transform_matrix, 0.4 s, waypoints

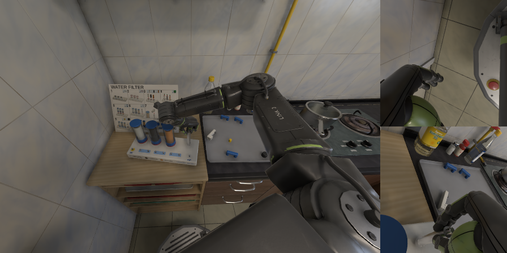R 500 -208 968, -1 -2 -100, 34 -94 1, 8, tips 17 36 123, 24 53 124, 7 65 127, -10 42 56, -22 42 51. L 28 257 493, -76 -24 -61, -39 -59 71, 96, tips 15 12 123, 21 -106 124, 4 -106 125, -13 -107 122, -28 -104 102. Base. Head -25 45. Camera 98 -35 1448, 64 -30 -71, -42 -91 0
right matrix: 0.941 0.337 -0.006 0.500 0.337 -0.941 -0.017 -0.208 -0.011 0.014 -1.000 0.968; gripper: 0.008; thumb: 0.017 0.036 0.123; index: 0.024 0.053 0.124; middle: 0.007 0.065 0.127; ring: -0.010 0.042 0.056; little: -0.022 0.042 0.051
left matrix: 0.525 -0.385 -0.759 0.028 -0.774 -0.587 -0.238 0.257 -0.353 0.712 -0.606 0.493; gripper: 0.096; thumb: 0.015 0.012 0.123; index: 0.021 -0.106 0.124; middle: 0.004 -0.106 0.125; ring: -0.013 -0.107 0.122; little: -0.028 -0.104 0.102
base: 0.000 0.000 0.000
head: -0.436 0.785

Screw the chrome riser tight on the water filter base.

right matrix: 0.426 0.905 -0.009 0.497 0.905 -0.426 -0.011 -0.207 -0.014 -0.003 -1.000 0.967; gripper: 0.022; thumb: 0.015 0.028 0.124; index: 0.024 0.064 0.125; middle: 0.006 0.067 0.126; ring: -0.010 0.041 0.062; little: -0.022 0.040 0.056
left matrix: 0.525 -0.386 -0.758 0.028 -0.774 -0.587 -0.238 0.257 -0.354 0.712 -0.607 0.493
head: -0.434 0.785
